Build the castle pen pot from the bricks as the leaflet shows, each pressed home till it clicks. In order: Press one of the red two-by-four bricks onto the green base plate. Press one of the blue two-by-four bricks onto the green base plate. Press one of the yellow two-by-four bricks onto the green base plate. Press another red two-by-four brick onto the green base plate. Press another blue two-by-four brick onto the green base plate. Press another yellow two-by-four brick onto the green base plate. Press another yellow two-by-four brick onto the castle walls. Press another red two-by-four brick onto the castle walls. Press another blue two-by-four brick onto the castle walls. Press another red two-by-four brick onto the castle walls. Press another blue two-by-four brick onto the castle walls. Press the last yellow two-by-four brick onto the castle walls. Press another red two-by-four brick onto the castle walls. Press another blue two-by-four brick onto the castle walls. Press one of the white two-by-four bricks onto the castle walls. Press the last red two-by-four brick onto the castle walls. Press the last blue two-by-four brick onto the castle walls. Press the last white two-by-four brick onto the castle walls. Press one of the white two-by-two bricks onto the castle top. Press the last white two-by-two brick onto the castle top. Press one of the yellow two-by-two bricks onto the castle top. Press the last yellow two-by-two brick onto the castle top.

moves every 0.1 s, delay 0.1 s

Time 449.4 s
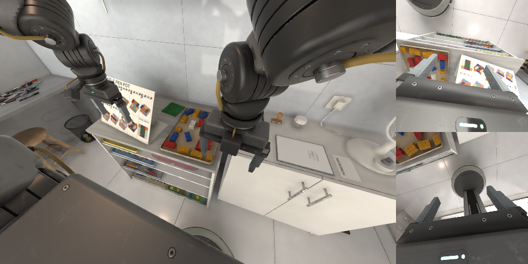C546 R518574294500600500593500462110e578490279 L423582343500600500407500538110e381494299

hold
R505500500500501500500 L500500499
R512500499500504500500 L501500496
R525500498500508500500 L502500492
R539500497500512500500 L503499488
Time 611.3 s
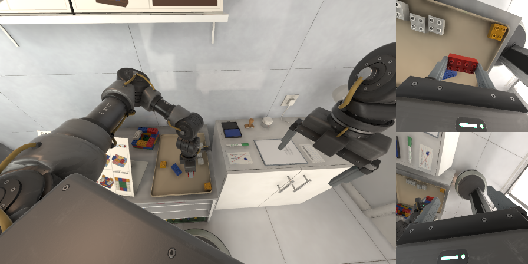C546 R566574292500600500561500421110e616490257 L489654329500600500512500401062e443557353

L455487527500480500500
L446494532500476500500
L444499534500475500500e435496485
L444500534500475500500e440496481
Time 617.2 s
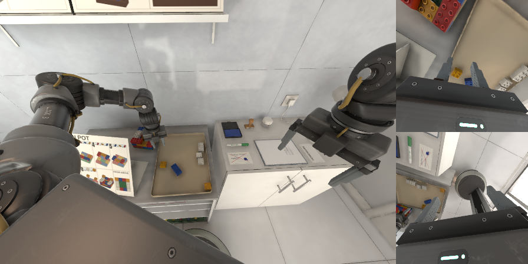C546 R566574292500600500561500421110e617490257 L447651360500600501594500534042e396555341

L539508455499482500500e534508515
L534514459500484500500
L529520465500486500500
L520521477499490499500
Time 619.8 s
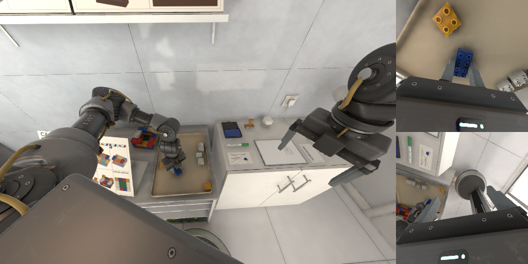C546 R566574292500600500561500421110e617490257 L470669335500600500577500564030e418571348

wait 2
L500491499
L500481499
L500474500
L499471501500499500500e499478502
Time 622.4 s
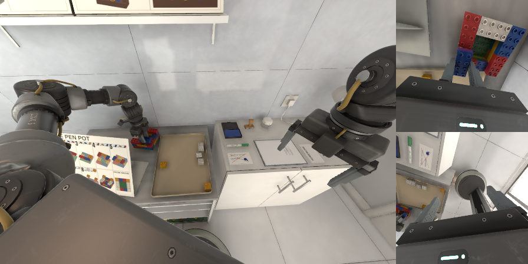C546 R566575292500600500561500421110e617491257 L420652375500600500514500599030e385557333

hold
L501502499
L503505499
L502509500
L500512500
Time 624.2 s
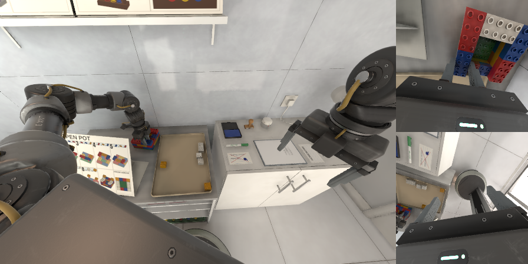C546 R566575292500600500561500421110e617491258 L420659375500600501513499599030e386560335

Le501495501
hold
hold
hold
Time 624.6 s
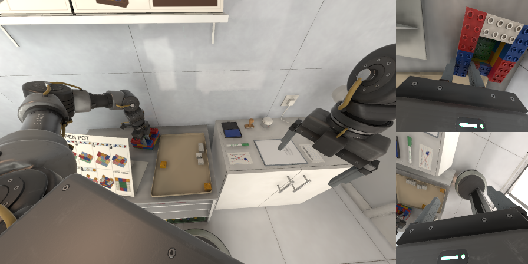C546 R566574292500600500561500421110e617490257 L420658375500600500513500599030e386558334

L500500499500500500512
hold
hold
L500500500
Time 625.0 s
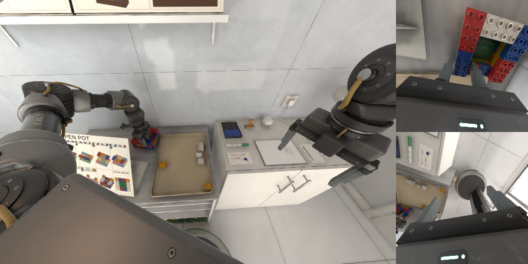C546 R566574292500600500561500421110e617490257 L420659374500600500513500599042e386558334

L500497500
L500488500
L502481500500501500500
L509482500500504500500
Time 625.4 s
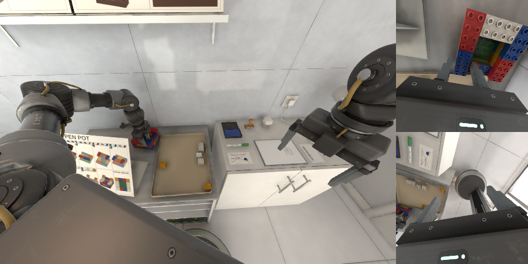C546 R566574292500600500561500421110e617490257 L420656374500600500513500599042e386558334

L520488499500509500500
L538494499500518500500
L554499499500525500500
L561501499499529500500
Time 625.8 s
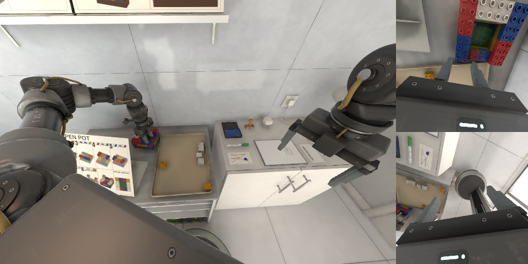C546 R566574292500600500561500421110e617491257 L429651375500600501528499596042e390555337

L562500498499530500500e546499523
L562499497500530500500e549496521
L562499497501530500500e551496518
L562500498500529500500
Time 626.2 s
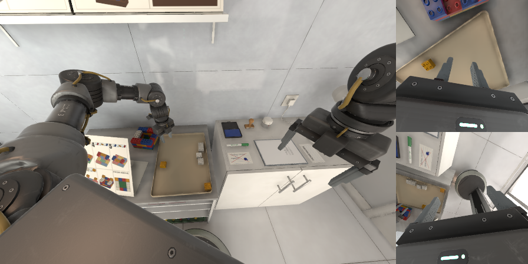C546 R566574292500600500561500421110e617490257 L456651374500600500567500574042e409555347

L562501498500529500500
L562504499500530500500
L561508498500529500500
L554515498500526499500
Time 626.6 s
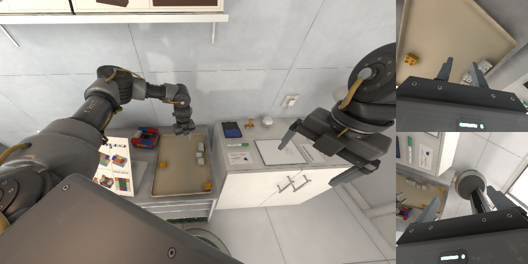C546 R566574292500600500561500421110e617490257 L483651374500600500593500537042e434555353

L544520498500521499500
L528521499501513500500
L513517500501506500500
L504510500500503499500
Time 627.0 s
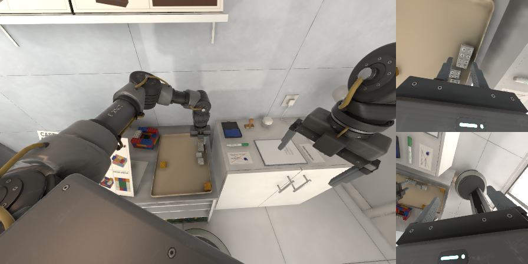C546 R566574292500600500561500421110e616490257 L502659374499600500600501507042e453560352

L500505500
hold
hold
hold
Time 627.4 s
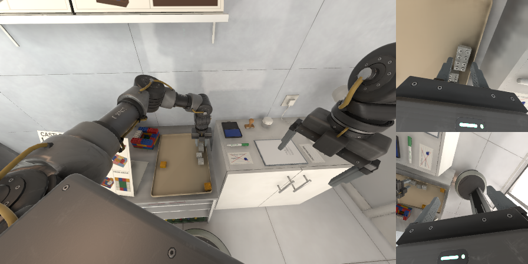C546 R566574292500600500561500421110e617490257 L504662374500600500600500504042e455562352

L499501500500500500496
L498503500
L497504500
L498505500
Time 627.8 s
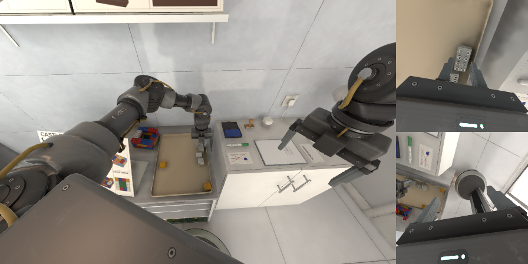C546 R566574292500600500561500421110e617490257 L503663374500600500600500504038e455562352

L499508500
L500512500
L500511500e505505499
L500508500
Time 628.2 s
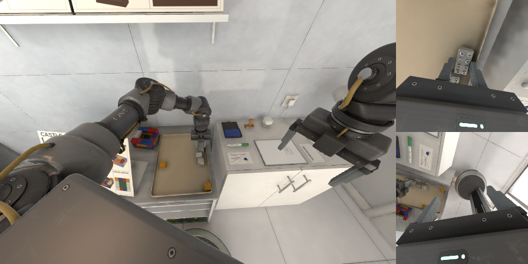C546 R566574292500600500561500421110e617490257 L503666374500600500600500504038e455565352

L500504500501500500500
hold
hold
L500499500500500500481
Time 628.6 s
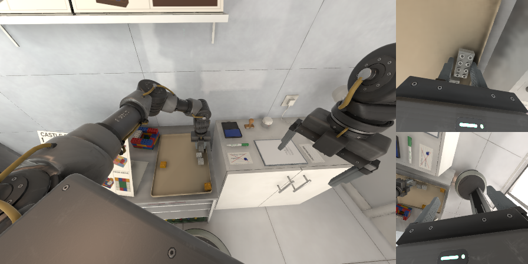C546 R566574292500600500561500421110e617490257 L503669374500600500600500504038e456566351

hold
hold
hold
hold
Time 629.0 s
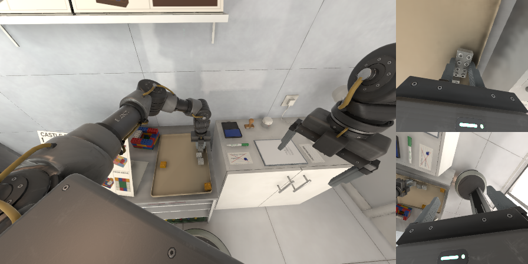C546 R566574292500600500561500421110e617490257 L503669374500600500600500504031e456566351

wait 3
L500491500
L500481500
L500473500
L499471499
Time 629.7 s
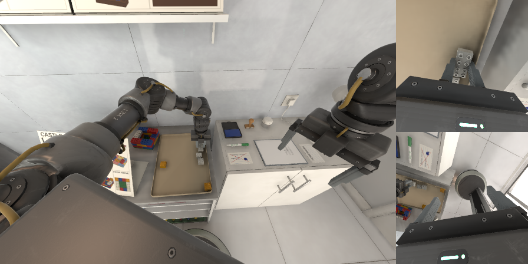C546 R566574292500600500561500421110e617490257 L503665374500600501600500504030e455563352

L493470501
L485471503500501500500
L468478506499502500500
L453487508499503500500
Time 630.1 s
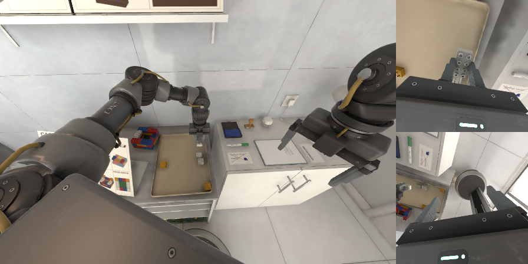C546 R566574292500600500561500421110e616490257 L499652374500600501600500504031e449554353

L444494510500504500500e452489499
L442498510500504500500e454491496
L443500510500504500500
L443500510500504500500
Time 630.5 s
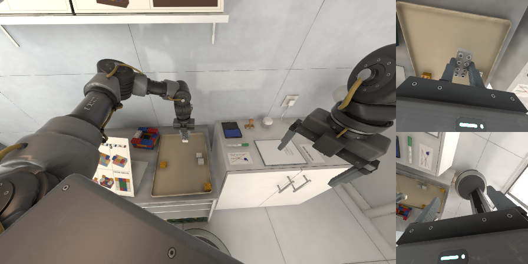C546 R566574292500600500561500421110e617490257 L477648378500600500600500498030e430550352

L443500510500503500500
L442500510500503501500
L441500511500504501500
L444500510500504500500e467496487
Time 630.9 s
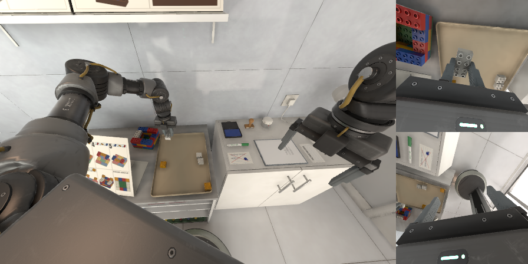C546 R566574292500600500561500421110e617490257 L452648382500600500600500493030e411549348

L449500509500503500500e473498488
L457500508500503500500e476505489
L471501505e484508492
L485503502e492505496
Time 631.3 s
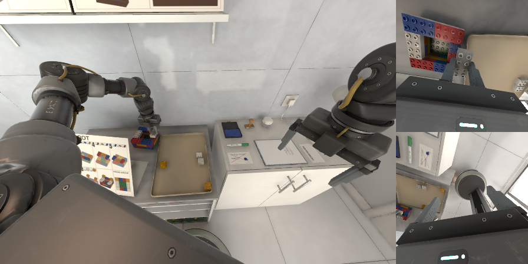C546 R566574292500600500561500421110e617490257 L430649385501600500599499487030e398549342

L494505501e499504499
L499506501e502502501
L501505500
L501503500
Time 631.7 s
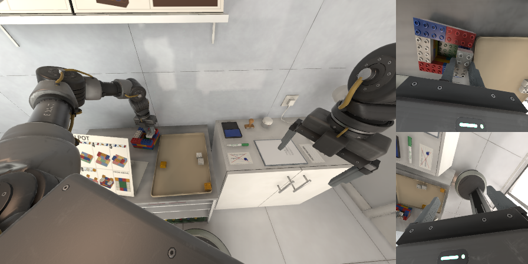C546 R566574292500600500561500421110e617490257 L426651386500600500599500487030e397551341

L500501500
hold
hold
hold
L500503500503500500500
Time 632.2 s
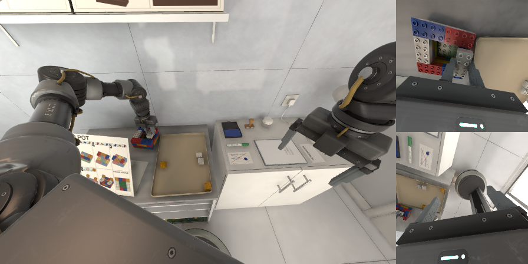C546 R566574292500600500561500421110e617490257 L426651386500600500599500487030e397551341

L500505501506500499500
L500505500506500499500
L500503499505500499500
L500502499
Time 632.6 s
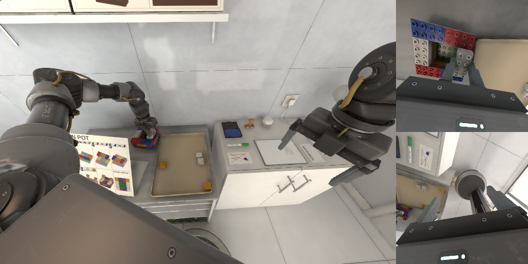C546 R566574292500600500561500421110e617490257 L426653386501600506599500487030e394552340

L500501499
L500501499498500500500
L500501500495500501500
L500502500494500501500
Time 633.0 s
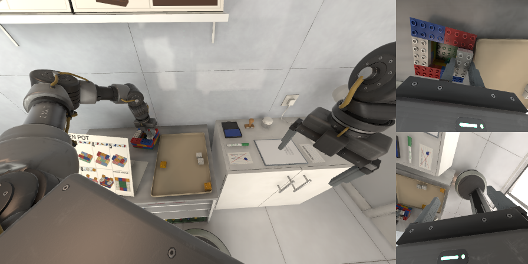C546 R566574292500600500561500421110e617490257 L425654386501600508599500487030e393552339

L501502500495500501500
L501501500497500501500
L500500500
hold
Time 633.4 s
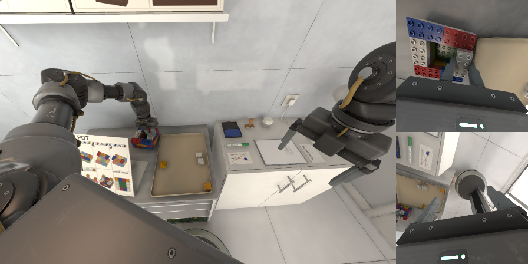C546 R566574292500600500561500421110e617490257 L426654386500600500599500487030e397553342

hold
L500503500
L501507500
L501508500500501500500
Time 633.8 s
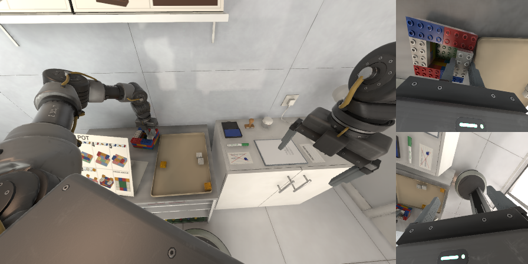C546 R566574292500600500561500421110e617490257 L426655386500600500599500487030e398553342

L500506500
L500504500
hold
hold
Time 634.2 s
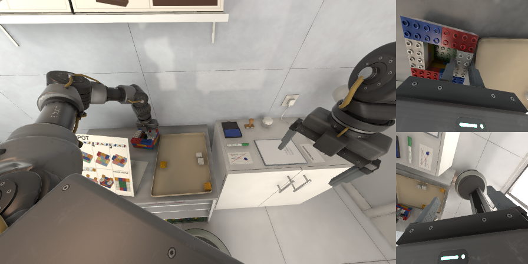C546 R566574292500600500561500421110e617490257 L426658386500600500599500487030e398555342

hold
L500507500
L500513499
L500514499
L500513500
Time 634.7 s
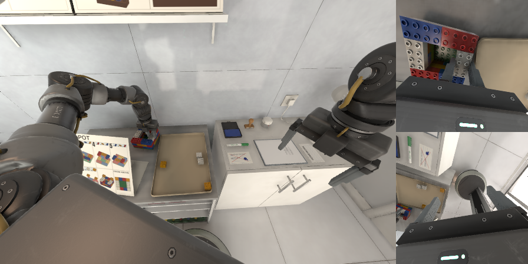C546 R566574292500600500561500421110e616490258 L425659387500600501599501487031e398555343

L500507499
L500501499
L500500499
hold
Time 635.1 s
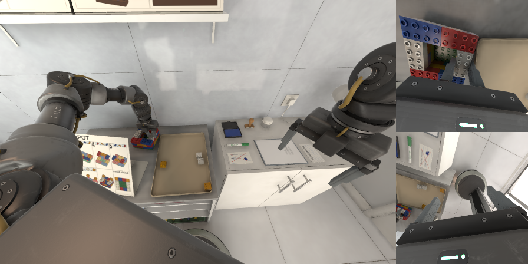C546 R566574292500600500561500421110e617490257 L426658386500600501599500487030e398555342

hold
hold
hold
L500500500499500500512
hold
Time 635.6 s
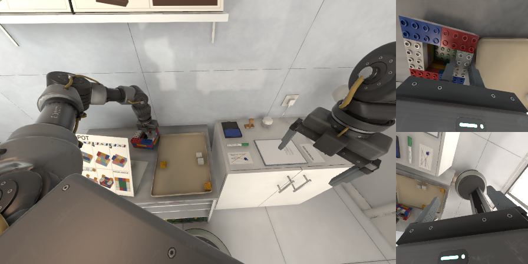C546 R566573292500600500561500421110e617490257 L426658386500600501599500487030e398555342

hold
hold
hold
hold
L500496500
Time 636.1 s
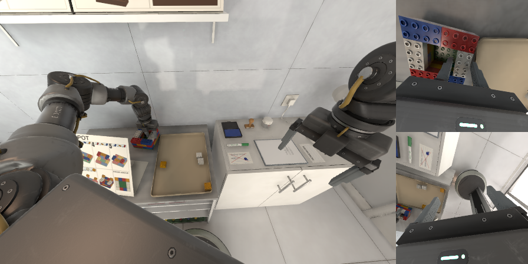C546 R566574292500600500561500421110e617490257 L426659386500600500599500487042e398555342

L500486500
L503480499
L509482496500499500500
L519488492500498500500
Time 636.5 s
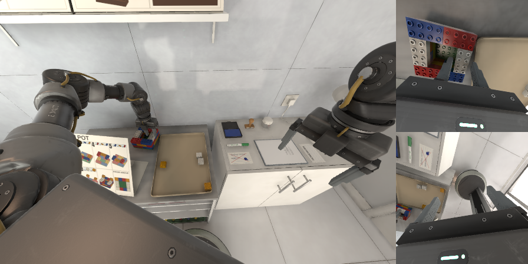C546 R566574292500600500561500421110e617490257 L426654386500600500599500486042e397553342

L535494486500497500500
L549499482500496500500
Re500500501 L555500478500496500500e527499512
L556500478500496500500
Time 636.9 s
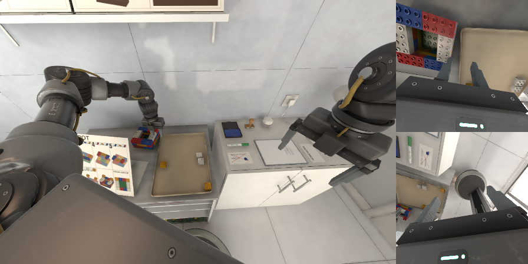C546 R566574292500600500561500421110e617490257 L441651381500600500600500491042e402552344

L557500478500496500500
L556500477499496500500
L555500478499495500500
L556501478500495499500e543502510
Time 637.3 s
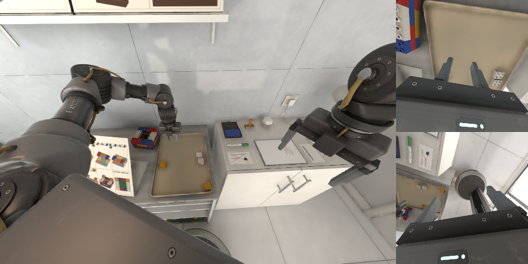C546 R566574292500600500561500421110e617490257 L465651371499600500600501497042e416553350

L556504478500496499500
L554509478500496500500
L548516481500496500500
L538520485500497500500
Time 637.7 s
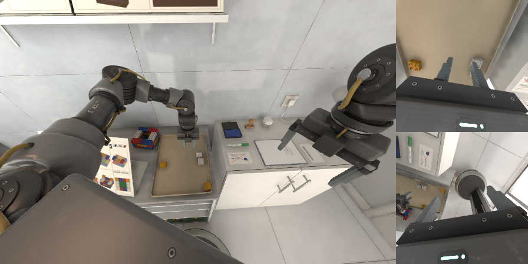C546 R566574292500600500561500421110e617491257 L489653362500600500600500504042e436556353

L523520491
L510516496
L503510498500500499500
L501505500
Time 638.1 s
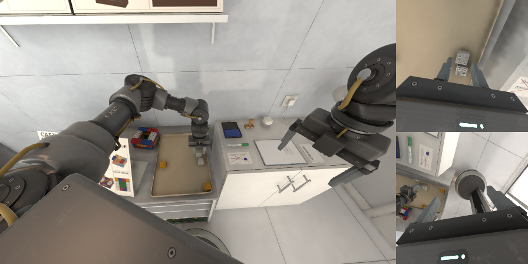C546 R566574292500600500561500421110e617491257 L500661358499600500600501507042e448562353

hold
hold
hold
hold
